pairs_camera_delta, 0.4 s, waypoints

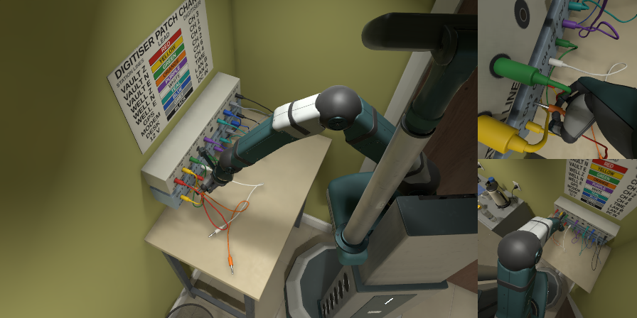R -136 117 1179, -72 63 30, 36 -4 93, 1, tips 16 34 106, 19 56 108, 6 45 63. Base. Camera 2004, -4 -57 -82

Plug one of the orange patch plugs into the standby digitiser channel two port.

position x=+4 y=+0 z=-5 rotation rx=-0.2 ry=-0.2 rz=-0.1 grip=-1 thumb thumb_x=+4 thumb_y=+18 thumb_z=-10 index index_x=+2 index_y=-16 index_z=-10 middle middle_x=+0 middle_y=+0 middle_z=+1 | base forward=+0 left=+0 turn_left=+0.0
